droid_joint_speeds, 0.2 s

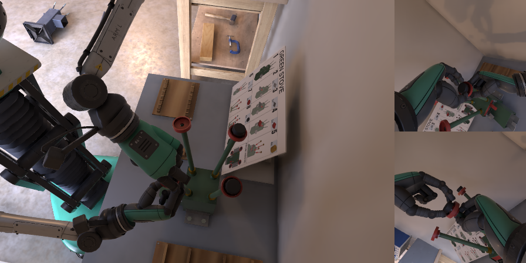R joints 19 5 -34 64 143 -38 -36, 493 112 346, -9 98 18, 99 8 9, 0, tips 17 48 122, 25 53 125, 5 44 122, -10 43 56, -22 42 51. L joints 94 37 -107 113 41 -74 79, 494 87 399, 13 18 -98, -99 11 -11, 28, tips 17 -26 123, 22 -70 126, 2 -69 125, -9 -41 57, -22 -40 52. Torso joints 449. Base. Camera 633 -29 883, -26 42 -87, 84 55 2

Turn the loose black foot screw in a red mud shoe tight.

[-0.02, 0.08, 0.06, 0.00, 0.04, -0.09, 0.02, 1.00, 0.000, 0.000, 0.000, 0.000, 0.000, 0.000, 0.000, 0.000, 0.000, 0.000, 0.000, 0.000, 0.000, 0.000, 0.000, -0.05, -0.22, 0.06, -0.14, 0.06, -0.46, 0.52, 0.68, -0.010, 0.007, 0.008, 0.010, 0.007, 0.000, 0.020, 0.002, 0.000, -0.005, 0.005, 0.043, 0.004, 0.004, 0.039, 0.001, 0.000, 0.000, 0.00]
